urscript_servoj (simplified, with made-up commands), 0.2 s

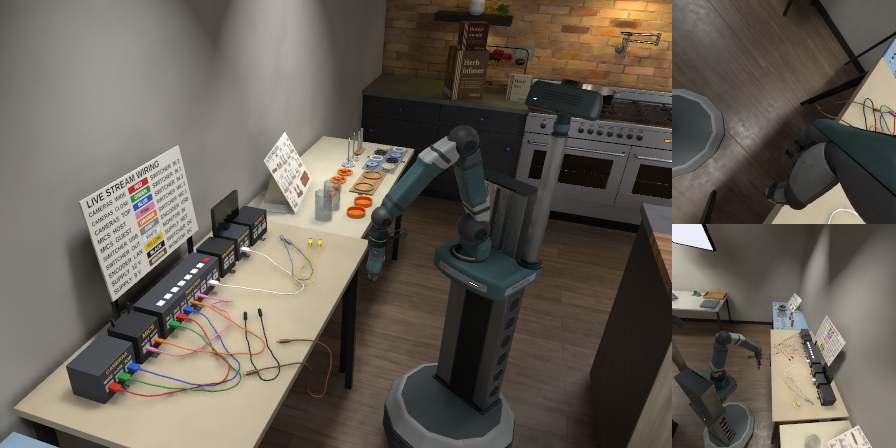R joints 23 9 130 33 -59, 375 -155 976, -39 -40 -83, 72 44 -54, 18, tips 15 24 124, 15 70 125, 7 44 74. Torso joints 647. Base. Camera 1528 980 2043, -57 -67 -48, -77 63 3
servoj([0.3990, 0.1643, 2.2763, 0.5679, -1.0300])
rq_move(207)
set_thumb([0.015, 0.024, 0.124])
set_index([0.015, 0.070, 0.125])
set_middle([0.007, 0.044, 0.074])
set_torso([0.647])
set_base([0.000, 0.000, 0.0000])

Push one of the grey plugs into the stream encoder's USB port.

servoj([0.5406, 0.2049, 2.2455, 0.4643, -1.0323])
rq_move(204)
set_thumb([0.015, 0.023, 0.124])
set_middle([0.007, 0.044, 0.073])
